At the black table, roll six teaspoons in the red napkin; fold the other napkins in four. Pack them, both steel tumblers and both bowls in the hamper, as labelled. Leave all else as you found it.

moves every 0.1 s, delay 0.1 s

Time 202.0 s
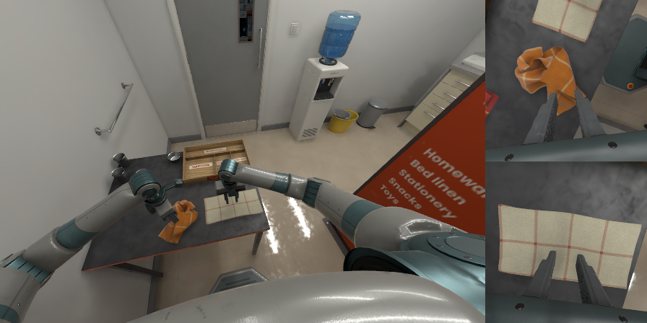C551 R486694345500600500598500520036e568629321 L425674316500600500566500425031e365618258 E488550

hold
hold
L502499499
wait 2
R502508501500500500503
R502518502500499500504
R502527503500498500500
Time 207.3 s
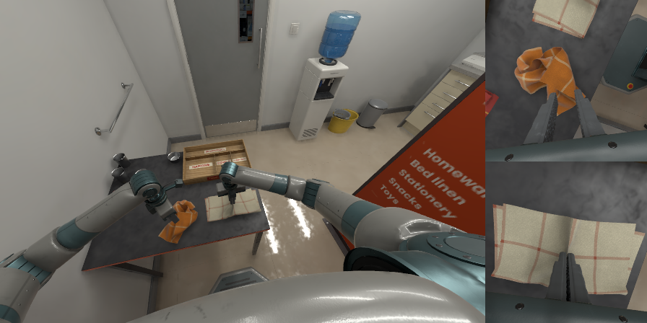C551 R486699347500600500597500523002e567629320 L425674316500600500566500425031e365618258 E488550

hold
hold
R501503499
R501507499
R501511499
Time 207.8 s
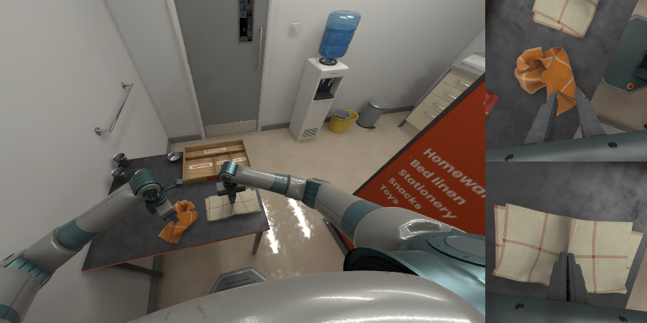C551 R486699347500600500597500523002e567629320 L425674316500600500566500425031e365618258 E488550

R501512499
R501512499
R501511499
R501510499
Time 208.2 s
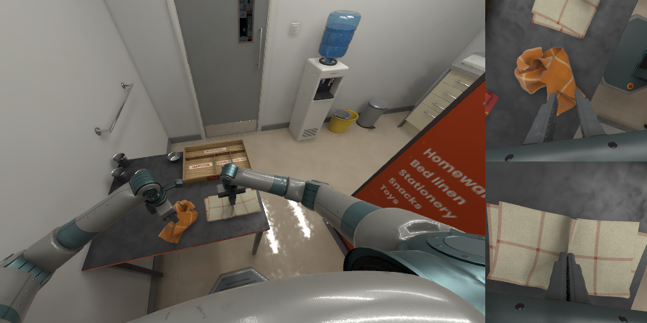C551 R487703347500600500597500523002e567630319 L425674316500600500566500425031e365618258 E488550

R500508499
R500507499
R500506499500500500514
R501504499
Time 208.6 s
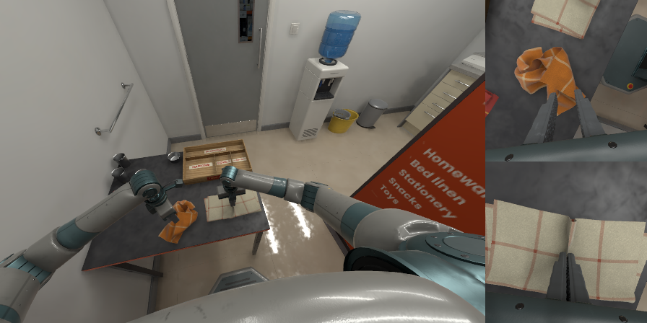C551 R486706347500600500597500523006e566631318 L425674316500600500566500425031e365618258 E488550

hold
hold
R501500499500500500514
hold
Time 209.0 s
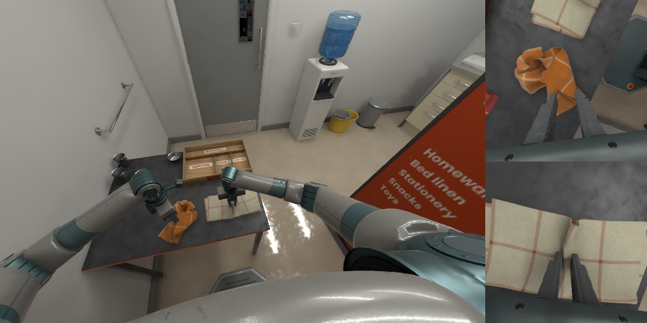C551 R486707347501600500597500523028e566632318 L425674316500600500566500425031e365618258 E488550

R501499499500500500514
hold
hold
hold
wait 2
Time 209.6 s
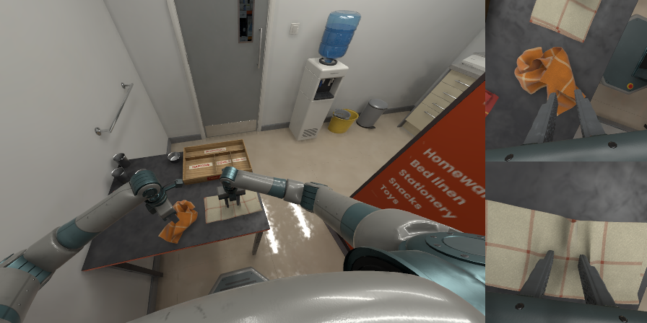C551 R486707347501600500597499523044e566632318 L425674316500600500566500425031e365618258 E488550

R501494501
R501488502500500500503
R501483505
R502483508500501501518
R502487514
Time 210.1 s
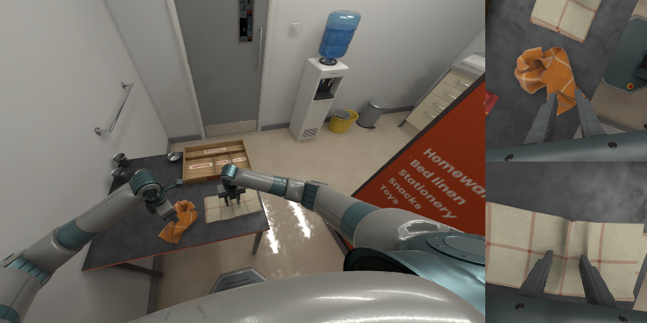C551 R487704348501600500597500523060e566631319 L425674316500600500566500425031e365618258 E488550

R503492520500501500520
R503496526500501500500
R503498527500502500513
R503501525e493491510
